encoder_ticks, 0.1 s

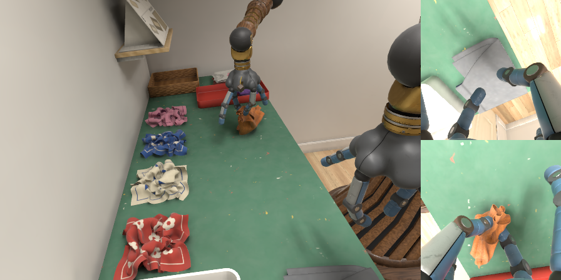R joints 39 69 -105 100 66 -80 125, 630 -120 135, 0 0 -100, 52 -85 0, 1, tips 0 -5 178, 116 0 177, 4 15 177, -116 0 177. L joints 94 65 -92 113 66 -97 33, 502 555 239, 0 0 -100, -97 -24 0, 35, tips 0 27 179, 146 0 157, 0 -27 179, -146 0 158. Torso joints 478. Base. Camera 788 893 644, -1 -85 -52, -99 7 -10
2496,2838,852,3190,2804,1139,3466,1,0,-5,178,116,0,177,4,15,177,-116,0,177,3114,2790,996,3336,2800,941,2419,35,0,27,179,146,0,157,0,-27,179,-146,0,158,478,0,0,2048

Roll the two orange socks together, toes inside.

2476,2834,846,3171,2803,1153,3403,0,0,13,165,115,0,177,0,-10,160,-116,0,177,3114,2790,996,3336,2800,942,2419,35,0,27,179,146,0,158,0,-27,179,-146,0,158,478,0,0,2048
